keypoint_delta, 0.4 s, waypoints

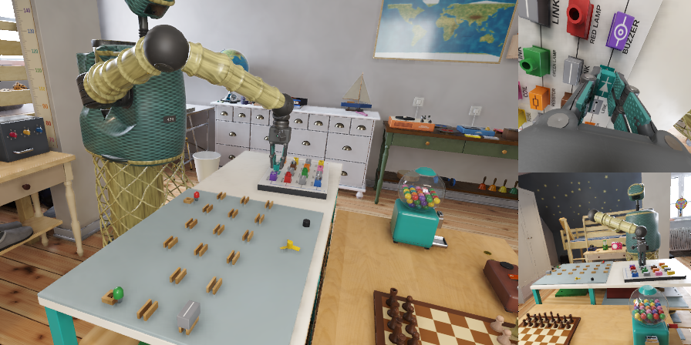R 92 377 1158, -1 100 1, -97 -1 25, 22. Base. Camera 441, 2 34 94, 100 -5 0

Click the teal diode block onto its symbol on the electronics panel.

R500528500480500505522501494 B500500500
